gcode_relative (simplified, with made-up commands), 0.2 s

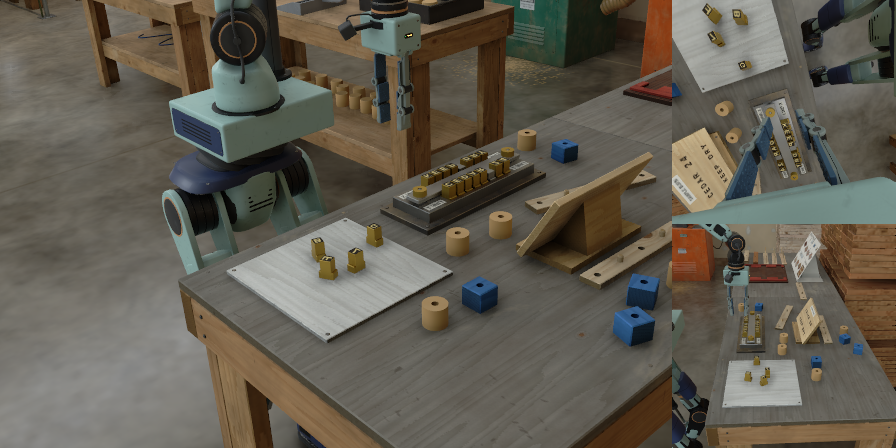R 346 113 193, 0 0 -100, -100 3 0, 43. Base. Camera 1372 -797 704, -71 53 -47, 62 78 -7

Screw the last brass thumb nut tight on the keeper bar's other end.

M2
